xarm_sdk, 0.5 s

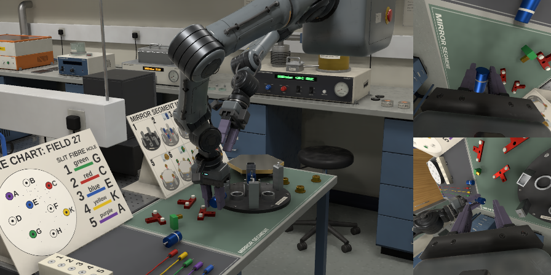R 315 149 218, 0 64 -76, -1 -76 -64, 48. L 262 296 92, 0 -21 -98, 100 0 0, 29. Base. Camera -481 1535 695, 51 -82 -27, -85 -52 -2
right.set_servo_cartesian([314.9, 149.1, 218.2, -139.9, 0.2, -0.7])
right.set_gripper_position(434)
left.set_servo_cartesian([262.4, 296.0, 91.8, -179.9, 12.0, 89.8])
left.set_gripper_position(262)
base.move(0.0, 0.0, 0.0)

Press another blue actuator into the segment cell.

right.set_servo_cartesian([315.0, 148.9, 218.2, -139.9, 0.2, -0.7])
left.set_servo_cartesian([311.8, 215.7, 144.8, -179.8, 46.1, 89.9])
left.set_gripper_position(0)
base.move(0.0, -0.1, 0.0)
